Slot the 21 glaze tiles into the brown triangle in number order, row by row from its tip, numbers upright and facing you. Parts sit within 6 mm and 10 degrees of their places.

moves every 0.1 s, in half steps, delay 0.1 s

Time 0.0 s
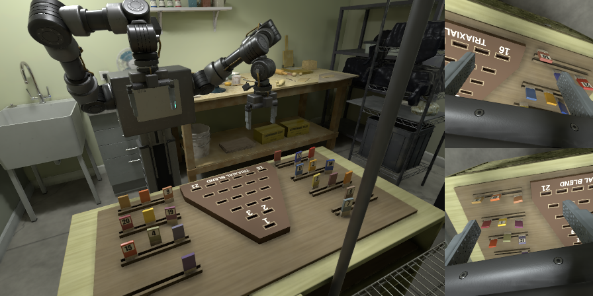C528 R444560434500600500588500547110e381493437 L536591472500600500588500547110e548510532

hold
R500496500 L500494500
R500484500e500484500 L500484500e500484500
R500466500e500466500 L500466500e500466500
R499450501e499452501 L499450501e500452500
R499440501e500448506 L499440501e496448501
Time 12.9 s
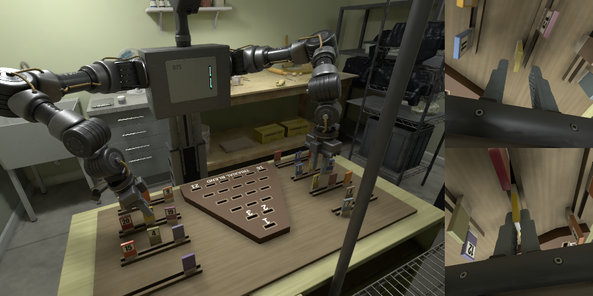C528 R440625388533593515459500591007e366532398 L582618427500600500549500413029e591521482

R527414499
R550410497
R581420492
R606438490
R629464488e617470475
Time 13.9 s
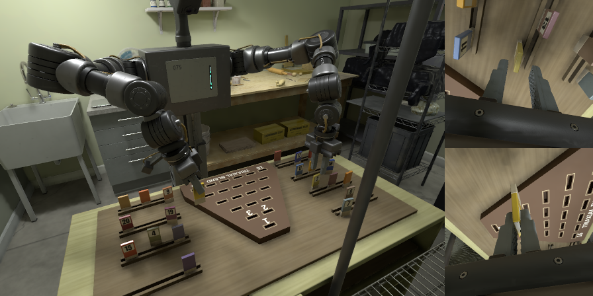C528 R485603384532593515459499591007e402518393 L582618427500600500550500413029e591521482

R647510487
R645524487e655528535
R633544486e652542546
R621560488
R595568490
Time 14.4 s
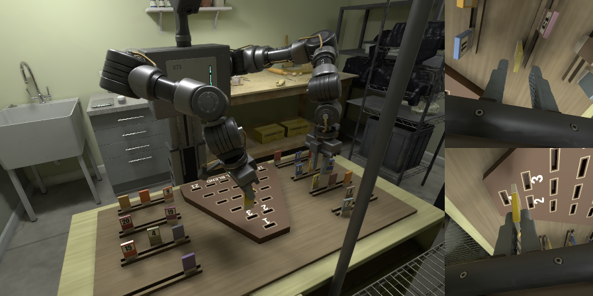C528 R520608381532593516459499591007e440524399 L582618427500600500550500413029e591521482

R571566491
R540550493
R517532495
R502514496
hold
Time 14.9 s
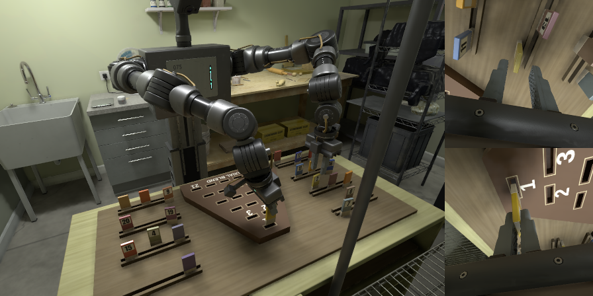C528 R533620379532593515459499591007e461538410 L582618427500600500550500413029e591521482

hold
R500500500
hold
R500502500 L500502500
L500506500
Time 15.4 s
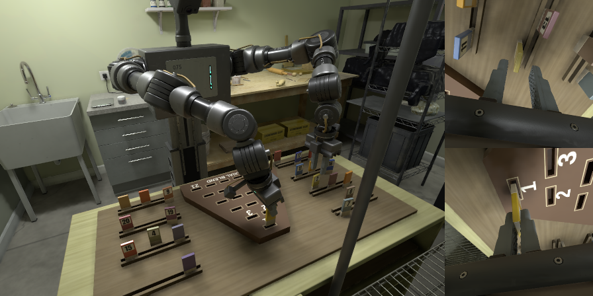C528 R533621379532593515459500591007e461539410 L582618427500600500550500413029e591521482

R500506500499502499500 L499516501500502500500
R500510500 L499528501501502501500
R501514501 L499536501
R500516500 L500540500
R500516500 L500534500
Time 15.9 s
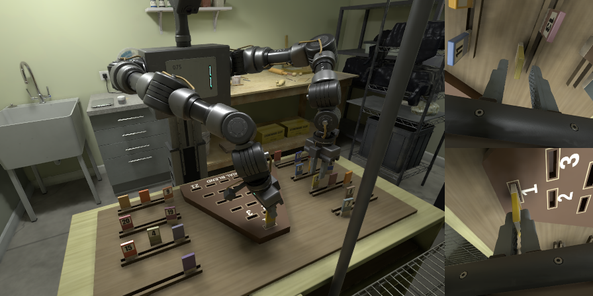C528 R533623379533593514460500592007e461540410 L582624427500600501549501413029e591524481

R500514500 L500524500
R500510500 L499514501500500500471
R500508500 L500508500
R500506500500500500516
R500504500
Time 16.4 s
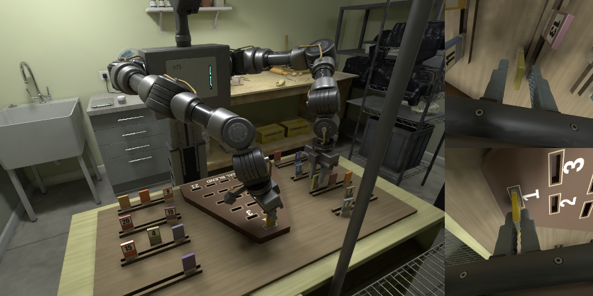C528 R533626379533593514460500592007e461542411 L582629427500600500549501413021e591528480

hold
hold
R500496500 L500494500
R497484500 L499484501500502500500
R489464500499500501500 L496468498499508499500
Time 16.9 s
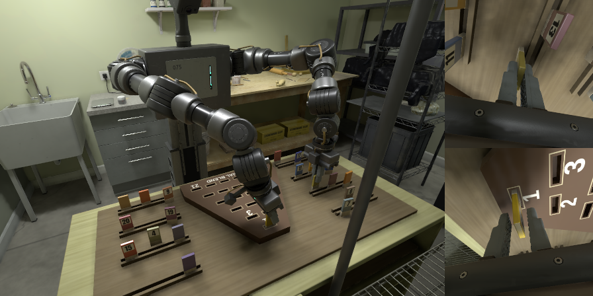C528 R533626379533593514460500592023e462543411 L582628427500600501549501413007e591528480

R473442498498502504500 L489450494500518500500
R451430494497502508500 L479446487500536500500
R424436490495502515500 L469458479500554500500e482474487
R399454486494502520500 L458476473500572500500e475488477
R377476484492502524500e427438467 L451490466500588500500e464488468
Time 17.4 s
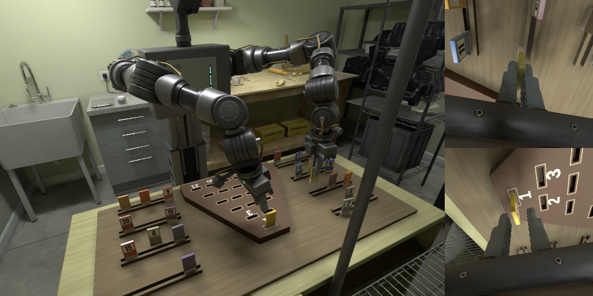C528 R522613378526596511461500592023e453531405 L578618424500600500522500403007e589521479

R365492482492504527500 L447498462500598500500e460492464
R358498481491504528500 L444500462500602500500e459498462
R356500482491504528507 L443500463499602501500
R356500482489504529500 L446498463499604501500e457502464
R356500482489504529500 L446500463499604501500
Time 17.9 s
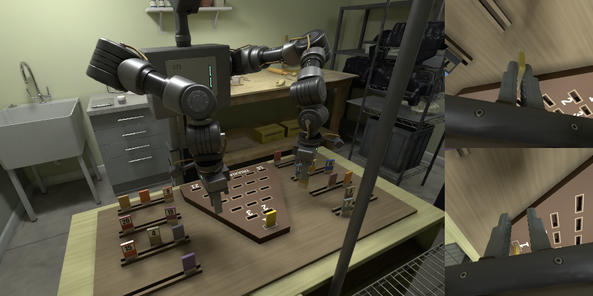C528 R489611374506600503464499593029e435518398 L565618416500600500444500417007e579520470

R356500482489504529500 L446500463500604500500e450500465
R363504484492504527500 L444500462499604499500e447502465
R375510484492504524500 L444498462499604499500e446502466
R393522486492502521500 L444500462499604501500e447506468
R418536489494502517500 L447498462499604501500e446506469
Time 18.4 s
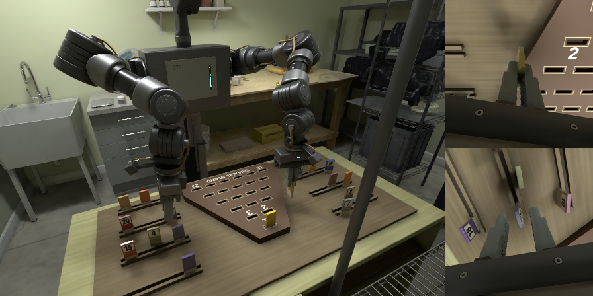C528 R456612370484599495468499595030e420513396 L551618406500600500400500491007e567521462

R448542494495502513500 L446500463500604500500e446510472
R472536496e490534490 L446500463500604500500e440512472
R490522498e492528491 L447500465500600500500e440514474
L451500466500592500500e443512477
L460502472499578499500e448512480
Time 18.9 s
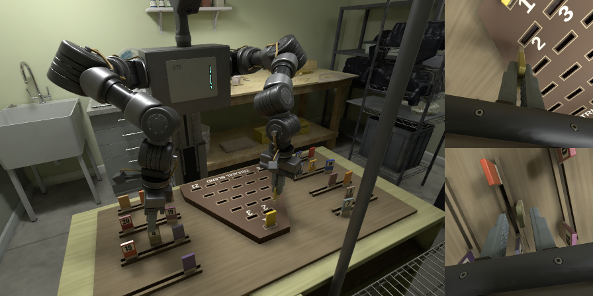C528 R447620368477597493469500595030e415519393 L538618397500600500428500569007e553523455

L469504479500560500500e462514486
L481510488499540501500e473518489
R501500501 L490516493499522501500e489520494
L497516497e494512497
L500508500500502500500e499508499
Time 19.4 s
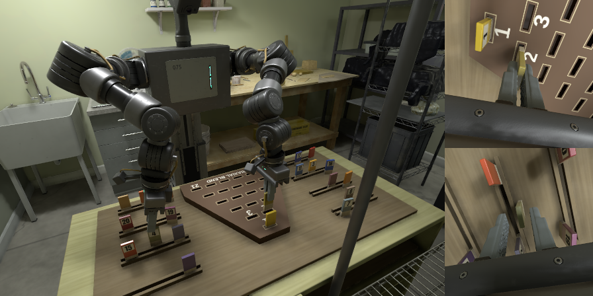C528 R447619368477597493469500595030e415519393 L532620393500600500459500591007e544527452

Le500502500
hold
hold
L501502501
L501506501501500499500
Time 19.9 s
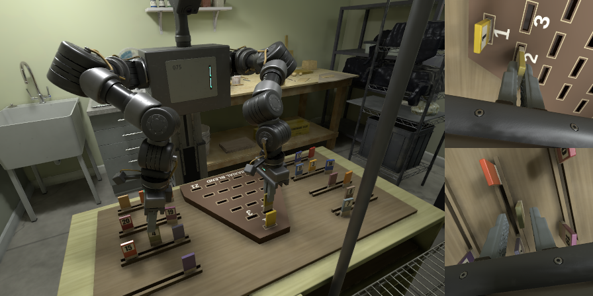C528 R447620369477597493469500595030e415519393 L532621394500600500460500591007e544528451

L501514501e497518497
L500518503e500524497
L500522503
L501520501
L501518501
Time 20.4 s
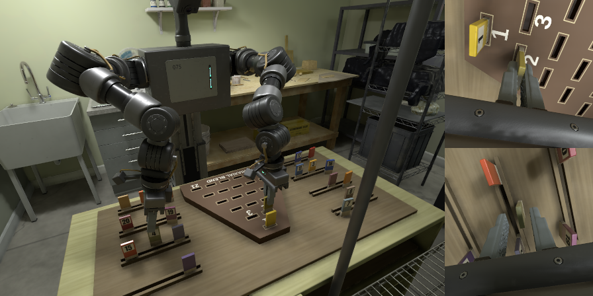C528 R447620368477597493469500595030e415519393 L533624394500600501460500591007e544531451

L500510500500500500516
hold
L500504500
hold
hold
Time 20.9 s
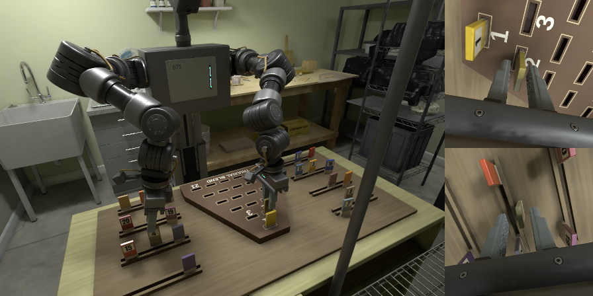C528 R447620368477597493469500595030e415519393 L533627394500600501460500591023e543533451

L499490501
L499476501
L501458501
L507448507501500499500
L519456520
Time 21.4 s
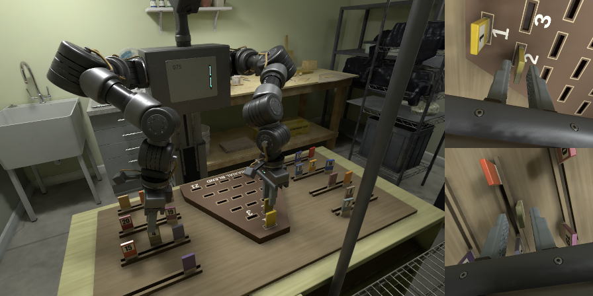C528 R447620368477597493469500595030e415519393 L533621394500600501460500591023e544530451

L534472536502500496500
L554490557503500494500
L570496577503500492507
L585500593504500490500
L594498601504500490500
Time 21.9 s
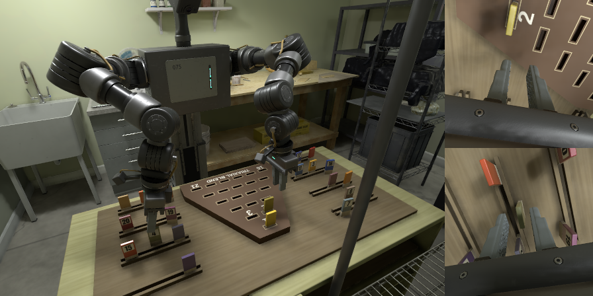C528 R447620368477597493469500595030e415519393 L544616406506600502460500591023e557522457

L596500607506500489500
L599498607506500489500
L598500609506500489500
L599500607506500489500
L594500601506500489500
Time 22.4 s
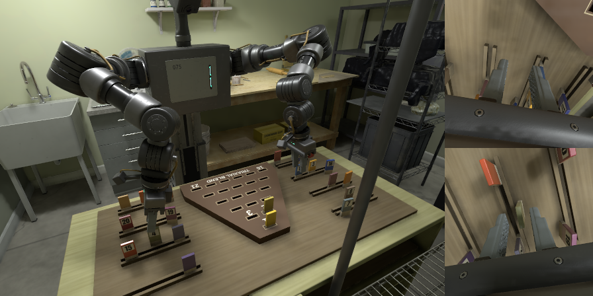C528 R447620368477597493469500595030e415519393 L568616432515599506460500592030e580517472

L587500594506500492500e556484568
L573498580504500493500
L556500562504500493500
L536502538
L519508520
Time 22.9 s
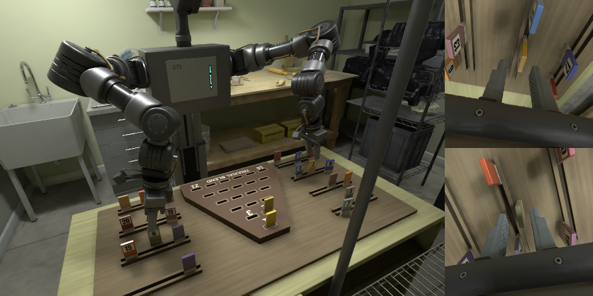C528 R447619369477597493469500595030e415519393 L586616451521597509460500592030e594514488

L508514509
L501518504
hold
hold
hold
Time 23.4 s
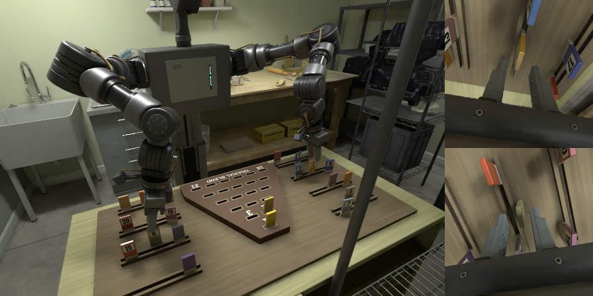C528 R447620368477597493469500595030e415519393 L588619453522597510460500592030e595516489

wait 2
L501504499
L501510499500502500500
L500520500
L500528500500504497500
L500532500e504528496
L500532500e510536502
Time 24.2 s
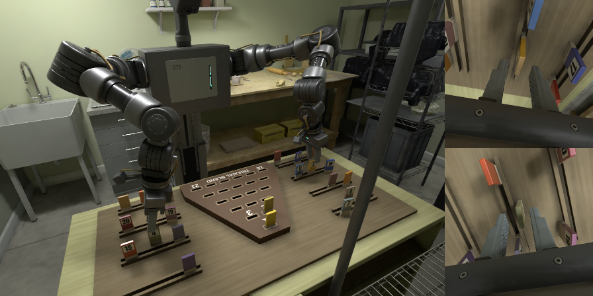C528 R447620369477597493469500595030e415519393 L588623453522597510461500592030e595518488

L501524501e510530504
L501516501500500500470
L501510501
hold
hold
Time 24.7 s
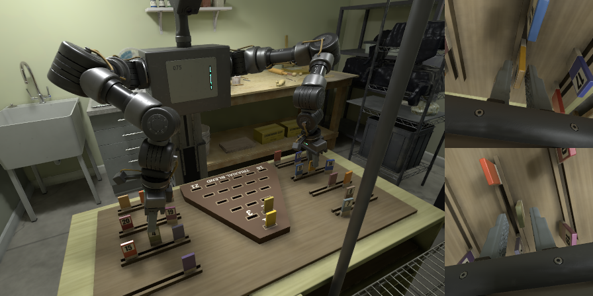C528 R447620369477597493469500595030e415519393 L588628453523597509462500592011e596524488

hold
hold
L500500500
L500490500
L500476500
L499452499499498501500
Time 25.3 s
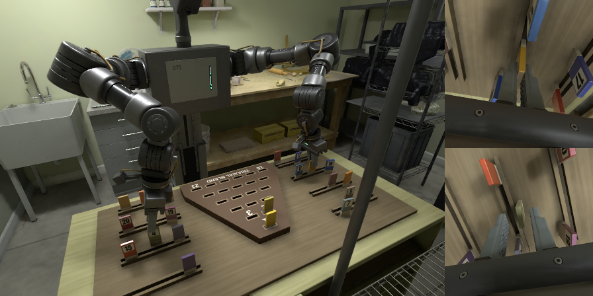C528 R447620368477597493469500595030e415519393 L588627453523597509462500592007e596524488

L494432497497494500500
L485414487496482501500
L471410475491468503500
L457422458487446504500e471442487
L443442446483428505500e464454474
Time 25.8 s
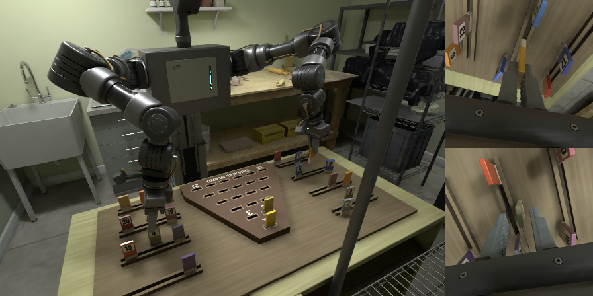C528 R447619369477597493469500595030e415519393 L585609450520598508448504585007e596514491

L432466435480412505500e463480461
L424484429479402507500e469508455
L420496424481398509500e467520451
L421500426483398511500e460510452
L421502426486396511500e457510452
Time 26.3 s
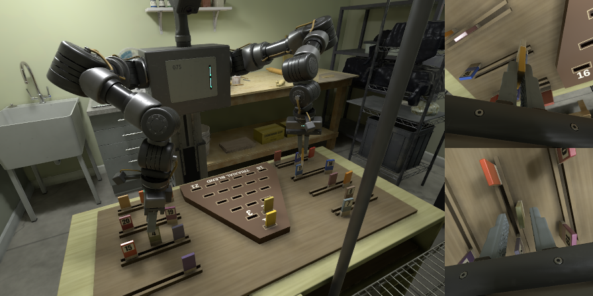C528 R447620368477597493469500595030e415519393 L567603433509599504403508525007e587510482

L420500424487394512500e459518454
L420500424491394514500
L420500424493396515500
L421500426495396515500e452522455
L421500426497396517500e447518456
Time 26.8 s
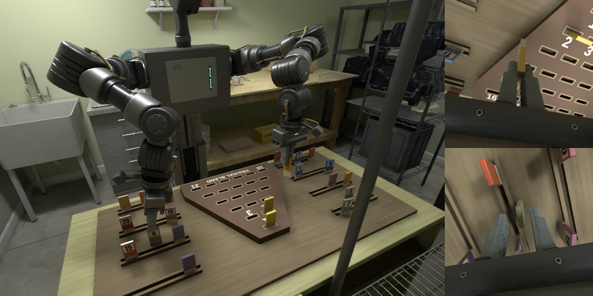C528 R447620368477597493469500595030e415519393 L548603415497600499419497441007e576515470

L420498424501394518500
L420498424504396518500
L421500426505398520500
L425502430508402520500e436530462
L437510439509414519500e440522469
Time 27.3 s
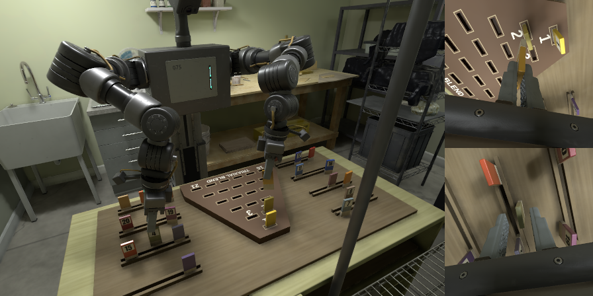C528 R447620368477597493469500595030e415519393 L529603397485599493494492400007e562522459

L448520451508430514500
L464542465504452510500
L478558480504470507500
L492568491501486504500
L497564497
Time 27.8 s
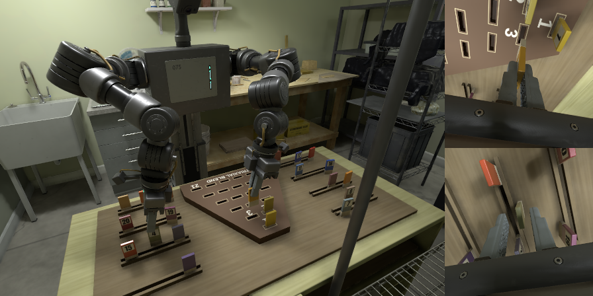C528 R446620368477597493469500595030e415519393 L518612388478597491540500408007e550531453

L500548500
L500530500
hold
L499504501
hold
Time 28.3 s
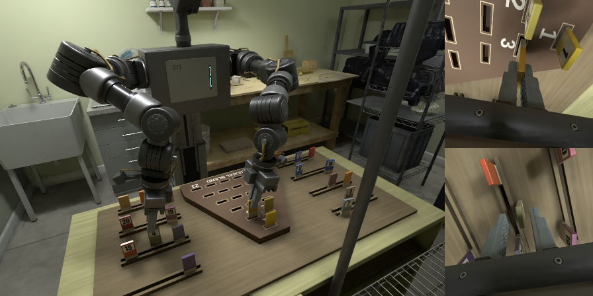C528 R447620368477597493469500595030e415519393 L518621387478597490540500408007e549538452

L501500501
hold
R500502500
R500506500 L500502500
R500514500 L497504500499500501500
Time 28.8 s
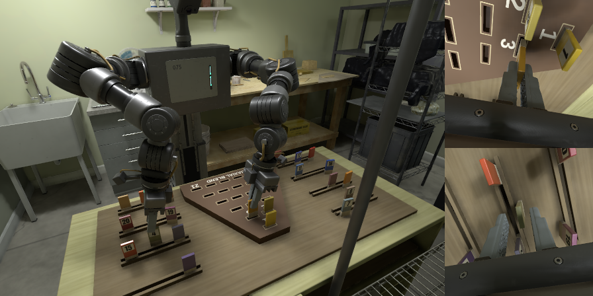C528 R447620368477597493469500595030e415519393 L518621387478597490540500408007e549538452

R501522501499498501500 L497510500
R501530501 L500512500
R501534501 L500514500
R500528500 L500514500
R500520500 L500514500
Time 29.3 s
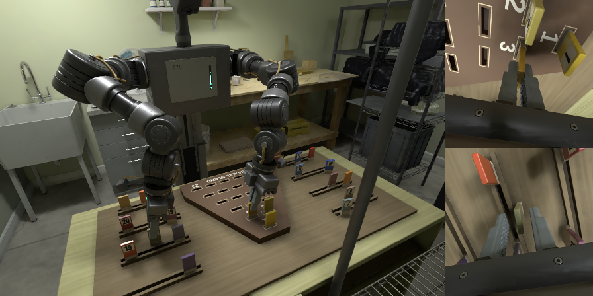C528 R447626369476597492468500595030e417523393 L518624387477597490540500408007e550540452

R500512500500500500477 L500512500
R500506500
L500504500499500501516
hold
L500506500
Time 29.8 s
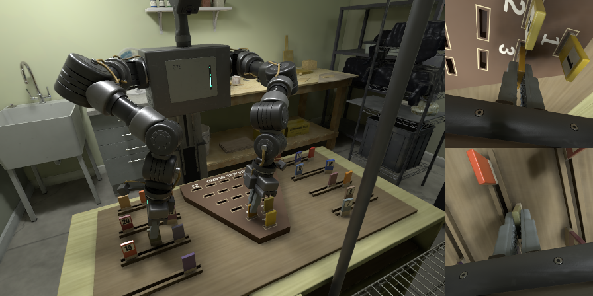C528 R447628369476597492468500595007e417526393 L518626387477597489540499408011e549542452

hold
R499496501501500499497 L500496500
R499486501 L501484501
R507466504501494499500 L508464506
R518444508504482499500 L522444512501500499500
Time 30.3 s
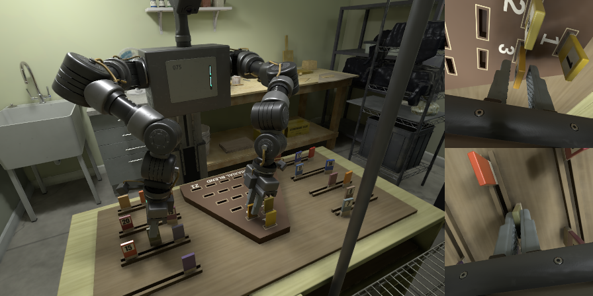C528 R447627368477597493468499595007e417525393 L518625387477597489540499408023e550542453

R535438516509466497500 L546440522
R549448525513448496500 L571450534503498497500
R567466533517430495500e535468514 L598470545
R584484539520416495500e541488511 L616486553503498497500
R594496543520406492500e545500510 L627498558503498494500
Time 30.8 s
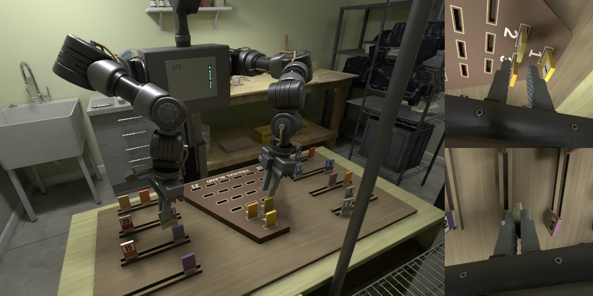C528 R458615374483598494433493574007e419516395 L534614394479597490541500409023e563534458

R595502545519402491500 L633500561503496494500
R592500545517400489500 L633500561503496494507e576484560
R592498545514400489500 L631498563503498494500
R594498546512400486500 L631498563503498494500
R595500545509400486500 L631500563503498494500
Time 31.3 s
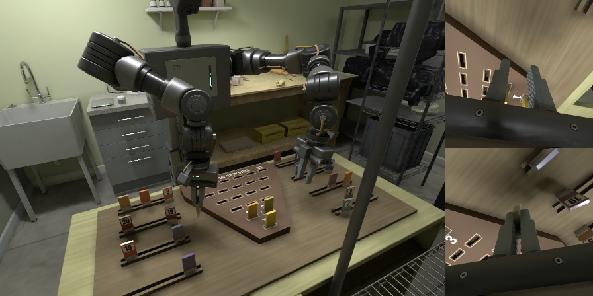C528 R481615384494600499400494500007e432515398 L566613409483598492543500410030e583530472

R595500545507400485500e546506517 L631502560503496494500
R594500543505400485500 L631500560
R594500543502398482500 L627500558503496494500
R592500545501398480500 L617500554
R594498546498398480500 L599508546503498494500
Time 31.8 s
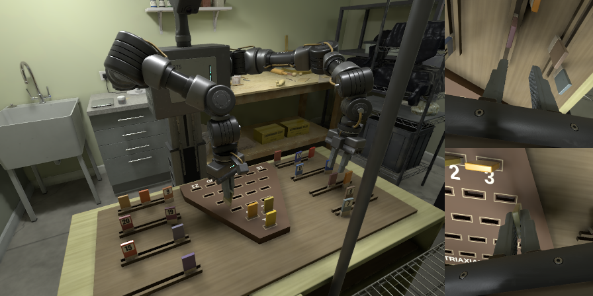C528 R504616395506600503434506425007e444515403 L597614423487599493546500411030e596529486

R592498545495400480500e552508528 L575522536
R591498543492404480500e549512528 L549530522
R588500540492408480500e545516527 L525528512
R577500535491418481500e539516524 L508518503
R561502530492432483500e531518518
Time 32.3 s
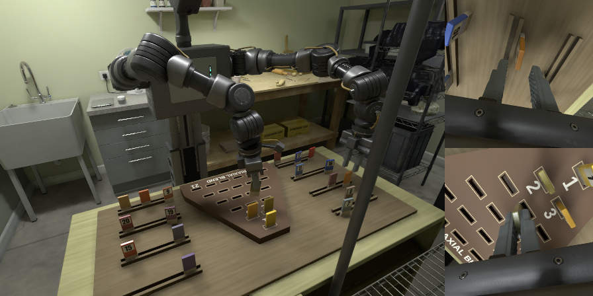C528 R526615405517598508511506401007e456517410 L612619430489599494546500411030e599532489

R543508522493454487500e520524509 L500502500
R527520513496472493500e515530505
R511528506497488497500
R503528500499496499500
R500520500
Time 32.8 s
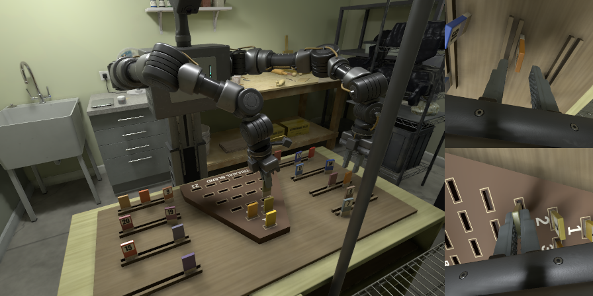C528 R534619409522597510540500408007e462523413 L612620430489599494546500411030e599533489

R499510499
R499502501
hold
hold
R500502500
R500504500
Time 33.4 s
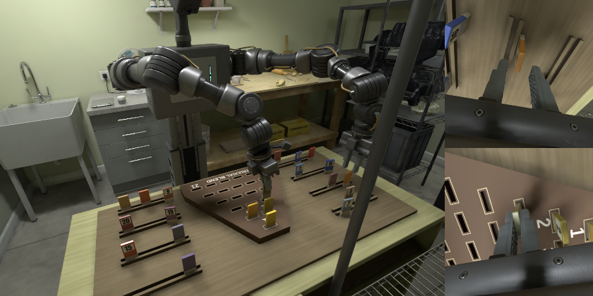C528 R534621409522597509540500408007e462525413 L612620430489599494546500411030e599533489

R500510500
R499514501
R499518501
R500518500
R500514500
